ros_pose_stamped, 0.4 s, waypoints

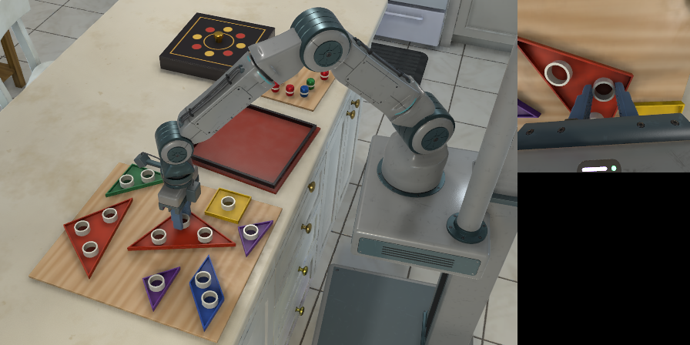R 549 292 32, 1 1 -100, -8 -100 -1, 33. Base. Camera 142 1175 1096, 18 -70 -69, -97 -25 0
pose: {position: {x: 0.5495, y: 0.2918, z: 0.0316}, orientation: {x: -0.999, y: 0.039, z: -0.004, w: 0.005}}
gripper: {position: 0.0332}
base: {forward: 0.0000, left: 0.0000, turn_left: 0.000}

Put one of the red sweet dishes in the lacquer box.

pose: {position: {x: 0.5495, y: 0.2906, z: 0.0424}, orientation: {x: -0.999, y: 0.039, z: -0.005, w: 0.005}}
gripper: {position: 0.0230}
